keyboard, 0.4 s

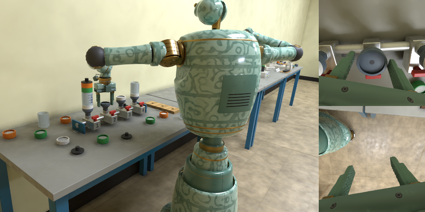R 549 224 1601, 0 100 0, 35 0 94, 73. L -283 428 1341, 1 100 0, 81 0 59, 68. Base. Camera 542, 2 30 95, 100 -5 0

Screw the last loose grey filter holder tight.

L> r1 q36
